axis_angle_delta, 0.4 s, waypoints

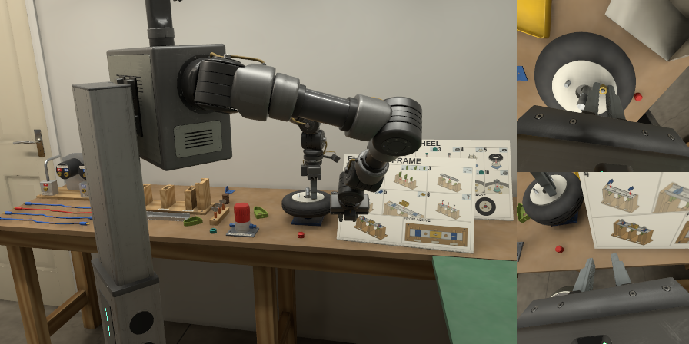R 553 -132 915, 45 54 -71, 76 -64 0, 30. L 624 119 910, 0 0 -100, -59 -81 1, 13. Base. Camera -381 -1099 1444, 51 81 -27, 84 -54 -5

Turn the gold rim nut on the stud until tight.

right position: 0.0 0.0 0.0
left position: 0.0 0.1 0.0; gripper: 2.8
base: 0.0 0.0 0.0
